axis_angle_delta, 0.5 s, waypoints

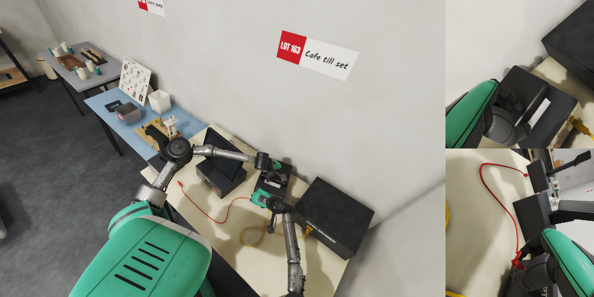R 576 145 50, 37 29 -88, -53 85 6, 4, tips 15 34 124, 16 61 125, 7 45 63, -10 43 56, -22 42 51. L 667 179 150, -1 -2 -100, -98 -20 1, 14, tips 15 -26 125, 15 -68 125, 7 -43 74, -10 -40 66, -21 -39 60. Base. Camera 159 -162 963, 36 57 -74, 85 -52 2

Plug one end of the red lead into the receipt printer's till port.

right position: 0.4 0.2 0.1; gripper: 0.0; thumb: 0.2 1.4 -0.5; index: 0.2 -1.3 -0.4; middle: 0.0 0.0 0.0; ring: 0.0 0.0 0.0; little: 0.0 0.0 0.0
left position: 0.0 0.0 -1.6; rotation: -0.06 1.00 -0.07 0.3; gripper: 1.5; thumb: 0.0 0.0 0.0; index: 0.0 -0.1 0.0; middle: 0.0 0.0 0.0; ring: 0.0 0.0 0.0; little: -0.1 0.0 0.0
